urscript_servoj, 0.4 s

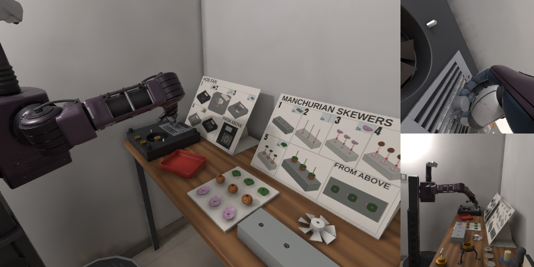R joints 100 22 -123 81 79 -22 -5, 627 -13 68, 42 -14 -90, 35 94 1, 23, tips 12 22 104, 20 57 105, 4 57 105, -8 36 47, -18 35 43. Torso joints 641. Base. Camera -71 -706 491, 71 55 -44, 59 -81 -5
servoj([1.7534, 0.3828, -2.1391, 1.4180, 1.3863, -0.3806, -0.0878])
rq_move(184)
set_thumb([0.012, 0.022, 0.104])
set_index([0.020, 0.057, 0.105])
set_middle([0.004, 0.057, 0.105])
set_ring([-0.008, 0.036, 0.047])
set_little([-0.018, 0.035, 0.043])
set_torso([0.641])
set_base([0.000, 0.000, 0.0000])

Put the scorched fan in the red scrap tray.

rq_move(126)
set_thumb([0.012, 0.013, 0.104])
set_index([0.020, 0.066, 0.105])
set_middle([0.005, 0.065, 0.105])
set_ring([-0.008, 0.034, 0.051])
set_little([-0.018, 0.034, 0.047])
